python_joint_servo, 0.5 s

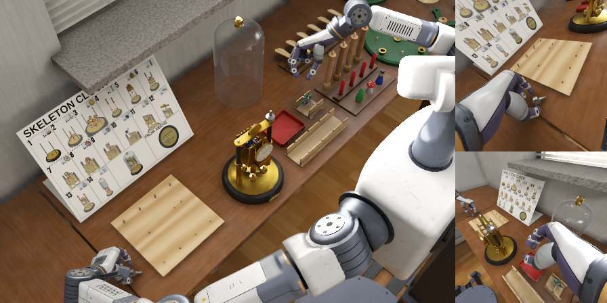R joints 49 64 -42 108 100 -61 18, 509 -209 284, -24 52 -82, 91 42 0, 19, tips 15 30 124, 24 64 126, 6 64 125, -10 40 66, -21 39 60. L joints 53 66 -80 56 140 -59 -67, 502 484 41, -21 -28 -94, -81 59 0, 22, tips 15 -21 124, 15 -72 126, 7 -44 74, -10 -40 66, -21 -39 59. Torso joints 718. Base. Camera -87 645 1322, 43 -40 -81, -70 -71 -2
right.servo_j([0.849, 1.125, -0.732, 1.882, 1.753, -1.059, 0.315])
right.gripper.move(0.019)
right.move_thumb(0.015, 0.030, 0.124)
right.move_index(0.024, 0.064, 0.126)
right.move_middle(0.006, 0.064, 0.125)
right.move_ring(-0.010, 0.040, 0.066)
right.move_little(-0.021, 0.039, 0.060)
left.servo_j([0.931, 1.160, -1.404, 0.969, 2.441, -1.028, -1.167])
left.gripper.move(0.022)
left.move_thumb(0.015, -0.021, 0.124)
left.move_index(0.015, -0.072, 0.126)
left.move_middle(0.007, -0.044, 0.074)
left.move_ring(-0.010, -0.040, 0.066)
left.move_little(-0.021, -0.039, 0.059)
torso.move(0.718)
base.move(0.000, 0.000, 0.000)

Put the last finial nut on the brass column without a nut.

right.move_ring(-0.010, 0.040, 0.065)
left.servo_j([0.885, 1.124, -1.389, 0.924, 2.457, -1.014, -1.209])
left.move_index(0.015, -0.072, 0.125)
left.move_ring(-0.010, -0.041, 0.066)
